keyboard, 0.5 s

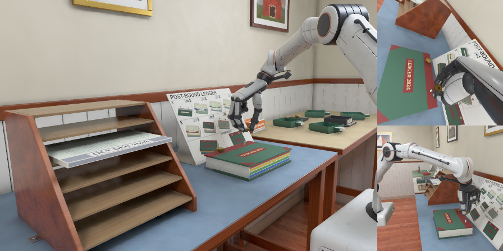R 226 223 1164, -1 100 1, -98 0 -18, 19, tips 22 45 177, 34 84 178, 8 86 177, -15 61 80, -31 59 72. Base. Camera 351, 0 18 98, 100 2 0

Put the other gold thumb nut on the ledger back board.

> a2 f1 s1 x15
